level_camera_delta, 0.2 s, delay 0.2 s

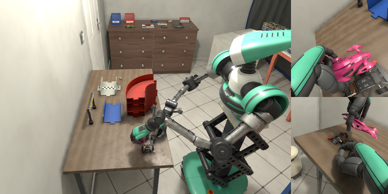R 115 924 825, 10 89 -44, -85 -15 -50, 0, tips 32 78 95, 27 110 121, 5 41 64, -10 37 59, -22 37 55. L -18 858 754, 2 100 8, 100 -2 8, 37, tips 14 -11 123, 15 -82 125, 6 -45 63, -10 -43 55, -22 -42 51. Base. Camera 1763, 1 59 80, 100 -2 0

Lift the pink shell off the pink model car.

R500500501501500498500t500500500i498495502m500500500r500500500l500500500 L436520493500501493486t502482499i502519498r500500500l501501500 B500500500
